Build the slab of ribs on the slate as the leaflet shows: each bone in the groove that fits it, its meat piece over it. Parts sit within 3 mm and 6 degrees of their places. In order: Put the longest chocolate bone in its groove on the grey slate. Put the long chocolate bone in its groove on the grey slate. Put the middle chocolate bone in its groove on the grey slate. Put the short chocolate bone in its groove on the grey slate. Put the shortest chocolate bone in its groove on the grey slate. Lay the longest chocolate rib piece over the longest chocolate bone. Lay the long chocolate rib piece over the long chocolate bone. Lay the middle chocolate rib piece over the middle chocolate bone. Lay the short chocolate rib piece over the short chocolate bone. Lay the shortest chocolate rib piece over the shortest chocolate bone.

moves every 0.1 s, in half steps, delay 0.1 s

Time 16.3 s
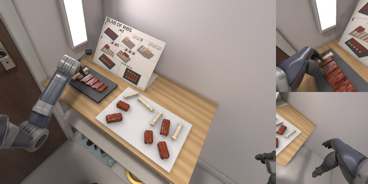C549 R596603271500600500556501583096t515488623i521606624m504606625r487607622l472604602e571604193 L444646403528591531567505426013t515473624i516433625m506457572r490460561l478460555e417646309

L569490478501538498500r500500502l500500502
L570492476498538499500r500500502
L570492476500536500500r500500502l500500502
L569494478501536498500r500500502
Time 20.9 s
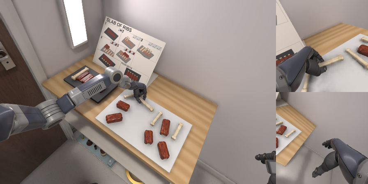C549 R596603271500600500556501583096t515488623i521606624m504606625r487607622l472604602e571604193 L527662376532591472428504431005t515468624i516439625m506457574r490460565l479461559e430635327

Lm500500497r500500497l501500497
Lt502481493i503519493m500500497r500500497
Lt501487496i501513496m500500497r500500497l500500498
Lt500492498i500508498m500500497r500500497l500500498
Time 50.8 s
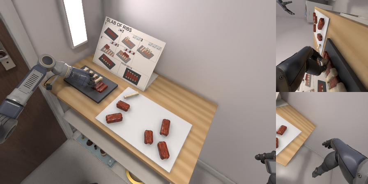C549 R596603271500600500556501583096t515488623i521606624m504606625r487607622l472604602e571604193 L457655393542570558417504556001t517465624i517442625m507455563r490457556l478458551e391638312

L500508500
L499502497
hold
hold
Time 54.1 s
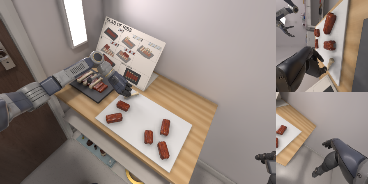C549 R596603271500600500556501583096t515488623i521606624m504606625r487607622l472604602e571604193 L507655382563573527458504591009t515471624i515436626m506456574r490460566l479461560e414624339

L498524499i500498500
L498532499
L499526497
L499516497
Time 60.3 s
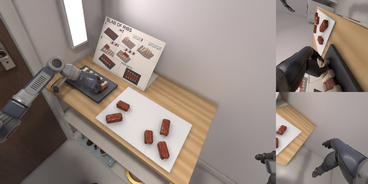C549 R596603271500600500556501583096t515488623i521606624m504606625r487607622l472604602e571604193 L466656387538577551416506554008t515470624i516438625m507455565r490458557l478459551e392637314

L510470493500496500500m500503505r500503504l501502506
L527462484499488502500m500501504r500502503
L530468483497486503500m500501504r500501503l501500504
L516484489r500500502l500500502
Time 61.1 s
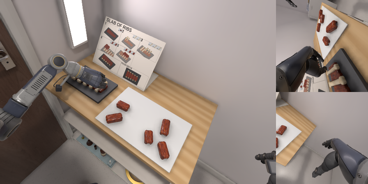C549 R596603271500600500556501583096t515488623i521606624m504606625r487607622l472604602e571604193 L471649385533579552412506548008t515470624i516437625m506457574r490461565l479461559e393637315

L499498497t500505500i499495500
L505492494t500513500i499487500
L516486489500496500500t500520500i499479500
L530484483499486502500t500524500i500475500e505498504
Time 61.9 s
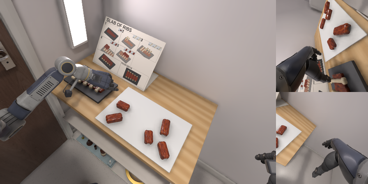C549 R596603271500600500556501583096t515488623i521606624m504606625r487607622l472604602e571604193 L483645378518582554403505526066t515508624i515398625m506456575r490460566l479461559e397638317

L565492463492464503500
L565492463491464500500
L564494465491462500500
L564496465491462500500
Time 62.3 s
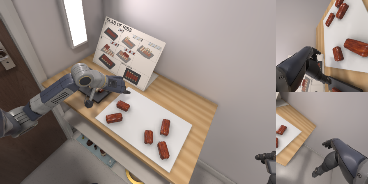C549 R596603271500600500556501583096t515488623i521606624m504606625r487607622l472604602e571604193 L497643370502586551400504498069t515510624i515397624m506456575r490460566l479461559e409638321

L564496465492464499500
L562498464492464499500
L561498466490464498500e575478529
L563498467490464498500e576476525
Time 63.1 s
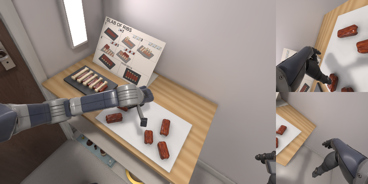C549 R596603271500600500556501583096t515488623i521606624m504606625r487607622l472604602e571604193 L525644354480592533417502445069t515510624i515397624m506456575r490460566l479461559e443630329

L560504468492464494500
L559504467492464494500
L556506468494464493500
L555508470494464493500
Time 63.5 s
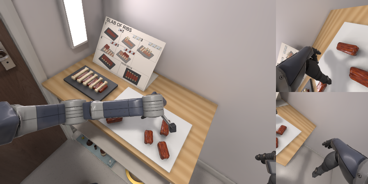C549 R596603271500600500556501583096t515488623i521606624m504606625r487607622l472604602e571604193 L538645346476595521435501424069t515510624i515397624m506456575r490460566l479461559e460623325

L555508470495466491500
L552510471495466491500
L548514471495466491500
L539516476495468491500
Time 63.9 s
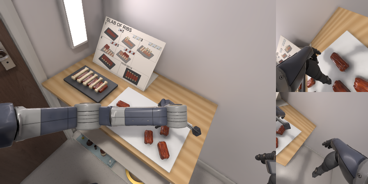C549 R596603271500600500556501583096t515488623i521606624m504606625r487607622l472604602e571604193 L551648339477597511458500409069t515510624i515397624m506456575r490460566l479461559e474616316

L530520483497472492500
L518522488498482495500
L507522494
L499512497
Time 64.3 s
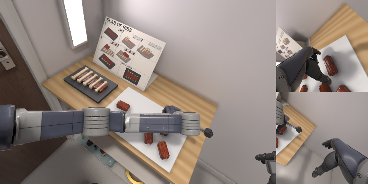C549 R596603271500600500556501583096t515488623i521606624m504606625r487607622l472604602e571604193 L556653336479598506472500404069t515510624i515397624m506456575r490460566l479461559e480612310

L496504498
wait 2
L497498501
L497500501
L497504501
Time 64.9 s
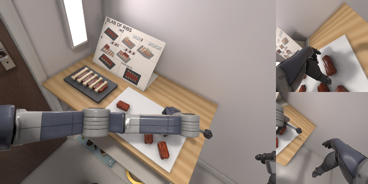C549 R596603271500600500556501583096t515488623i521606624m504606625r487607622l472604602e571604193 L556654336480598506471500404069t515510624i515397624m506456575r490460566l479461559e480613310

L497512501
L496522500500498500500
L496530500
L497526501501498498500
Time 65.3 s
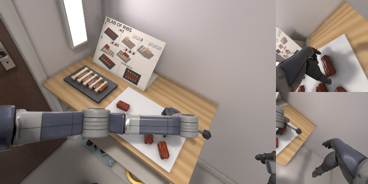C549 R596603271500600500556501583096t515488623i521606624m504606625r487607622l472604602e571604193 L556658337479598506472500404069t515510624i515397624m506456575r490460566l479461559e479614310

L497516501
L496506498
L496502498
hold
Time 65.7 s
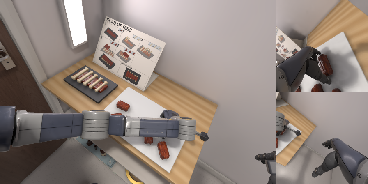C549 R596603271500600500556501583096t515488623i521606624m504606625r487607622l472604602e571604193 L556661337480598506473500404069t515510624i515397624m506456575r490460566l479461559e479615309

hold
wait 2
L496496500
hold
L496498500
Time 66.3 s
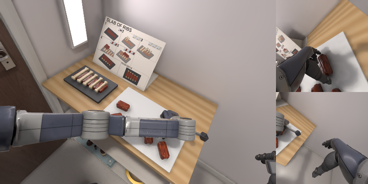C549 R596603271500600500556501583096t515488623i521606624m504606625r487607622l472604602e571604193 L556661337480598506473500404069t515510624i515397624m506456575r490460566l479461559e479615309

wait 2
Lt500493501i500506501
Lt500492501i500507501
Li500507500
Lt500496500i500505500
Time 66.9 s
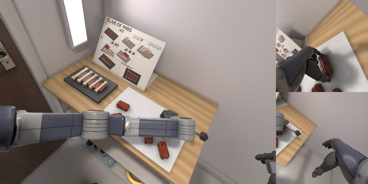C549 R596603271500600500556501583096t515488623i521606624m504606625r487607622l472604602e571604193 L555661337480598506473500404059t515503624i515403625m506456575r490460566l479461559e479615309

Lt500499500i500501500
Lt500491501i500508501m500500498r500500499l500500499
Lt500483502i500516502m500500497r500500497l501500497
Lt501478501i501521501m500500497
Lm501500497r500500497l501499497
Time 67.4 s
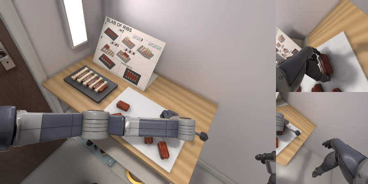C549 R596603271500600500556501583096t515488623i521606624m504606625r487607622l472604602e571604193 L555661337480598506473500404055t515501625i515406626m506456572r490460564l479461558e479615309

Lt501479500i502521500m501500497r500500497l501500497
Lm500500497r500500497l500500498
Lm500500497r500500497l500500498
hold
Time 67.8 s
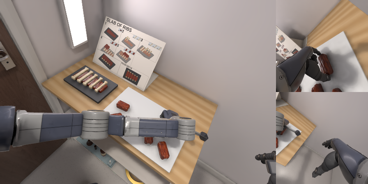C549 R596603271500600500556501583096t515488623i521606624m504606625r487607622l472604602e571604193 L555661337480598506473500404054t515501625i516406625m507456569r491460560l479461555e479615309

L498496499i500521501m500500497r500499498l500499498
L498486499
L493474501m500500497r499499498e499490513
L475458513500502500500
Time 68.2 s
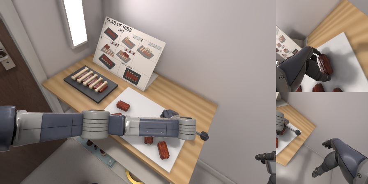C549 R597603271500600500556501583096t515488623i521606624m504606625r487607622l472604602e571604193 L555659337480598506473500404054t516500625i515406626m506456565r490459558l479460552e479614311

L455448528m500499498r499499499l500499499
L434454541500504500500
L421464550500506500500
L412472555499506502500r500498499l500499499
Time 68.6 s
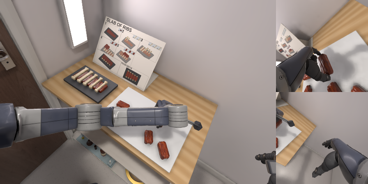C549 R596603271500600500556501583096t515488623i521606624m504606625r487607622l472604602e571604193 L545650344481598507470501405055t516500625i515406626m506455563r490458557l478459551e472618318

L411476557499506502500
L412480555500506500500
L410484554500506500500e428524529
L409488556499506502500
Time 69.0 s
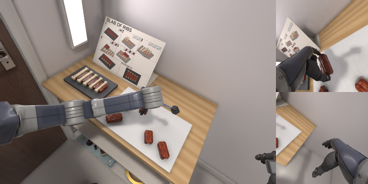C549 R596603271500600500556501583096t515488623i521606624m504606625r487607622l472604602e571604193 L526645356481598507465500406055t516500625i515406626m506455563r490457556l478458551e456625325

L411488557499506502500
L411490557500506500500
L411492557500506500500
L412492555500506500500t499479500
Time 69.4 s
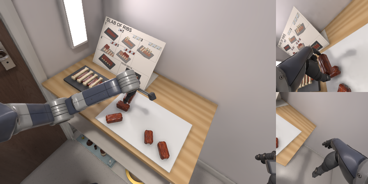C549 R596603271500600500556501583096t515488623i521606624m504606625r487607622l472604602e571604193 L506643369481598508461500408055t516500625i515406626m506455563r490457556l478458551e440631329

L410492554500506500500e438512501
L409494556502506501500e439510499
L409496556501506503500e445508495
L411496557500506500500e450506493
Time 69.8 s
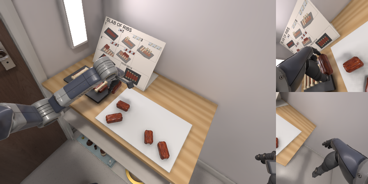C549 R596603271500600500556501583096t515488623i521606624m504606625r487607622l472604602e571604193 L487642382481598509456500410055t514500625i515406626m506455563r490457556l478458551e426634329

L411498557500506500500e452504494
L409500556500506500500
L409500556500506500500
L412500555500506500500
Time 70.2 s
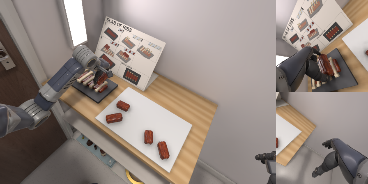C549 R596603271500600500556501583096t515488623i521606624m504606625r487607622l472604602e571604193 L465642396482598510452500413055t514500625i515406626m506455563r490457556l478458551e413635327

L412500555500506500500
L411504557500508500500
L412508555500508500500
L419510549503506499500e467488505
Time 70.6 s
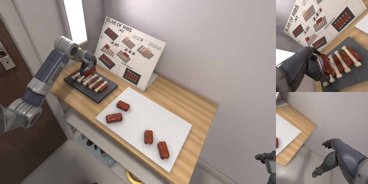C549 R596603271500600500556501583096t515488623i521606624m504606625r487607622l472604602e571604193 L448643408482598510447499415055t514500625i515406626m506455563r490457556l478458551e408634327

L431512542503506499500
L455516526
L480516511t501479501
L493512501
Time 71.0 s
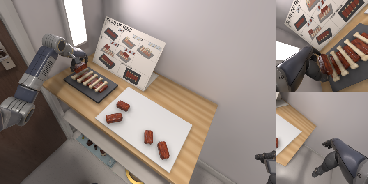C549 R596603271500600500556501583096t515488623i521606624m504606625r487607622l472604602e571604193 L436647416483598512444500417055t514500625i515406626m506455563r490457556l478458551e402633327

hold
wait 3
L501498498
L503498497
hold
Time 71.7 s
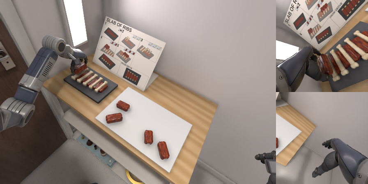C549 R596603271500600500556501583096t515488623i521606624m504606625r487607622l472604602e571604193 L435647416483598512444500417055t514500625i515406626m506455563r490457556l478458551e402633326

hold
hold
L496504498500502500500t502479500
L496510498502502501500
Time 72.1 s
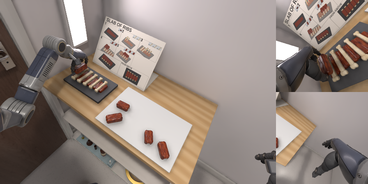C549 R596603271500600500556501583096t515488623i521606624m504606625r487607622l472604602e571604193 L436648416483598512444500417055t515500625i515406626m506455563r490457556l478458551e402633326

L496520498502502501500
L496526498502502501500
L496522498
L496514498
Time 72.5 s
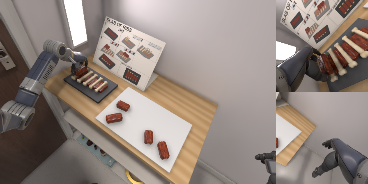C549 R596603271500600500556501583096t515488623i521606624m504606625r487607622l472604602e571604193 L435653416482598513443501418055t515500625i515406626m506455563r490457556l478458551e402635324

L498506499
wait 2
Lt500484501i501516501
Lt500495501i500505501
Lt500501500i500499500
Lt500502500i500498500
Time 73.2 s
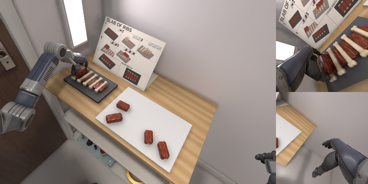C549 R596603271500600500556501583096t515488623i521606624m504606625r487607622l472604602e571604193 L435654416482597513443501418057t515502625i515405626m506455563r490457556l478458551e402635323

Lt500503500i500497500
Lt500503500i500497500
Lt500503500i500497500m500501505r500502503l500502504
Lt500503500i500498500m500501506r500501503l500501503
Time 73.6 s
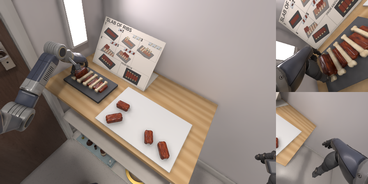C549 R596603271500600500556501583096t515488623i521606624m504606625r487607622l472604602e571604193 L435653416482597514443501418063t515506625i515400625m506456564r490457557l478459551e402635323

L498498499i500499500m500500506r500502506l501502506
L498486499m500500506r500501504l501500503
L502474495502502501500m500500505l500500503
L519462473505506504500r500500502l500500502
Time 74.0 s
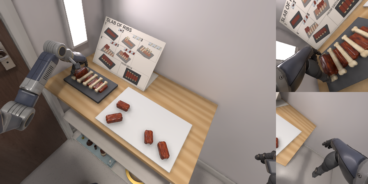C549 R596603271500600500556501583096t515488623i521606624m504606625r487607622l472604602e571604193 L435651416482597514443501418065t515508624i515399625m506456572r490459562l478460557e402635324

L538460449507512510500m500500502r500500502
L556470429510518513500r500500502
L566480416512520516500r500500502l501500501
L569490410512522516500e512524464
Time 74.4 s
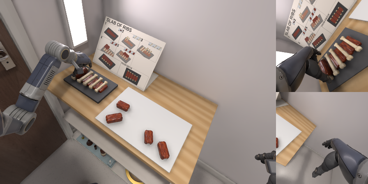C549 R596603271500600500556501583096t515488623i521606624m504606625r487607622l472604602e571604193 L446644401475594524433501426065t515508624i515399625m506456574r490459565l478460558e405639319

L569494410513522515500e513524462
L569498410515522515500r500501501l500501501e518524460
L569500408515522515500e521524459
L569502410516522514500e521522457
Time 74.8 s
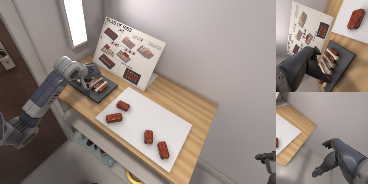C549 R596603271500600500556501583096t515488623i521606624m504606625r487607622l472604602e571604193 L462643382470587540421501439065t515508624i515399625m506456574r490460566l479461560e408645309

L569506410517522512500e521522453
L569508410517524512500e521520448
L567512409517524512500e519518443
L564518410519522511500e518516431
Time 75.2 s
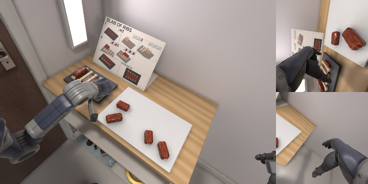C549 R596603271500600500556501583096t515488623i521606624m504606625r487607622l472604602e571604193 L477644363471578556411500454065t515508624i515399625m506456574r490460566l479461560e413649297

L562522414520522509500
L557526422520524509500
L547532433518522508500e523496355
L530532458512514503500e513488388
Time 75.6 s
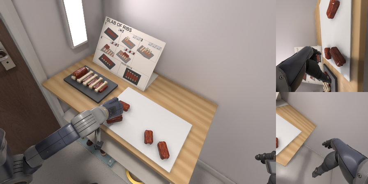C549 R596603271500600500556501583096t515488623i521606624m504606625r487607622l472604602e571604193 L490650346477566571405500469065t515508624i515399625m506456574r490460566l479461560e417651272

L511532481505506502500
L499520497
hold
hold
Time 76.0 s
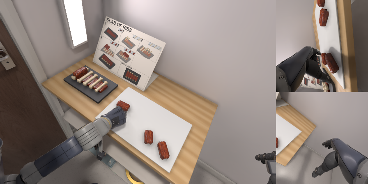C549 R596603271500600500556501583096t515488623i521606624m504606625r487607622l472604602e571604194 L492654344478564573404499472065t515508624i515399625m506456574r490460566l479461560e418649263

hold
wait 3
L495500502
hold
hold
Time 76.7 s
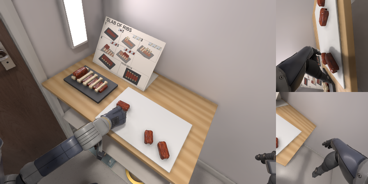C549 R596603271500600500556501583096t515488623i521606624m504606625r487607622l472604602e571604194 L492654344478564573404499471065t515508624i515399625m506456574r490460566l479461560e418649263

hold
L498506499t500498500i501501500
L500514500501500498500t500492502i501507502m500500498r500499498l500500499
L500524500t500497501i500502501m500501500r500499500
L498530499t500502499i500498499l501500500
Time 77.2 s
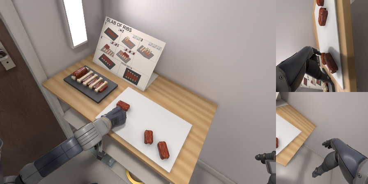C549 R596603271500600500556501583096t515488623i521606624m504606625r487607622l472604602e571604194 L492656344478564573404500471059t515504625i515403626m506456573r490460565l478461559e418648260

L498526499m500500501r500500501
L498518499
hold
hold
